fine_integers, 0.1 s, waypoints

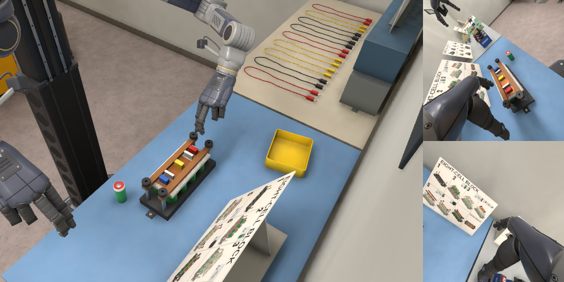R 439 -397 369, 0 0 -100, 100 0 0, 96, tips 15 -12 123, 23 106 124, 6 106 125, -10 40 66, -21 39 60. L 453 115 199, 6 3 -100, 1 100 3, 96, tips 15 12 123, 23 -106 124, 6 -106 125, -10 -40 66, -21 -39 60. Base. Camera 829 -519 889, -34 59 -73, 83 55 5
43916,-39706,36853,-22190,-22189,-3,9600,1505,-1229,12299,2322,10553,12429,609,10630,12534,-1003,4008,6641,-2117,3901,5978,45315,11504,19898,118,30803,488,9600,1513,1229,12299,2322,-10557,12428,599,-10619,12530,-1017,-3999,6605,-2111,-3902,5973,0,0,0

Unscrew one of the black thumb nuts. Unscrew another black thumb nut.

43920,-39744,36859,-22201,-22200,-3,9600,1492,-1200,12307,2312,10562,12425,593,10631,12533,-1014,3933,6674,-2090,3905,5983,43851,12271,18863,140,31441,49,9600,1508,1202,12308,2308,-10567,12423,601,-10621,12530,-1028,-4059,6654,-2078,-3901,5977,50,-60,1
